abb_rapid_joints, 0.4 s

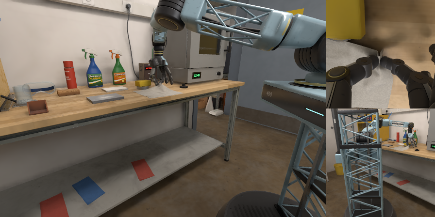R joints 7 72 -77 77 70 83 55, 649 -542 896, 1 1 -100, -71 -70 -2, 0, tips 0 -15 175, 30 96 176, 0 8 175, -30 95 176. Torso joints 437. Camera 494 541 1053, 11 -95 -30, -99 -11 0
MoveAbsJ [7.1,72.0,-76.8,76.7,69.8,82.6,55.0], vmax, fine, tool0;
g_MoveTo 0.0;
Set_thumb [0.0,-15.0,174.9];
Set_index [30.3,95.9,175.8];
Set_middle [0.0,8.0,175.1];
Set_ring [-30.3,94.8,176.5];
Set_torso [437.0];

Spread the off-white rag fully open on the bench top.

MoveAbsJ [6.4,71.8,-77.7,76.9,69.2,82.7,55.2], vmax, fine, tool0;
Set_thumb [0.0,-6.1,171.9];
Set_index [30.3,94.7,175.7];
Set_middle [0.0,-1.4,171.6];
Set_ring [-30.3,94.6,176.6];
Set_torso [436.0];
